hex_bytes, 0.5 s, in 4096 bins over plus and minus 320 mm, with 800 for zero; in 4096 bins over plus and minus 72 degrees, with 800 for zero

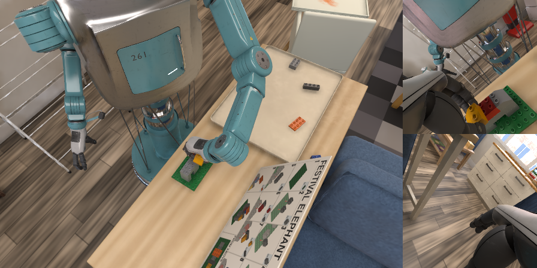R -483 963 487, 0 100 0, -17 0 -98, 96, tips 15 -12 123, 21 106 124, 4 106 125. L -26 777 378, 0 100 2, 85 1 -53, 26, tips 16 -26 124, 23 -67 125, 6 -66 125. Base. Camera 1658, -2 86 51, 100 3 0

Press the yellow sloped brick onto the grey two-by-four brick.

80080080080080080000080080080080080080080080080071278E8497FC806846E2F800800800800800800800800800800800800
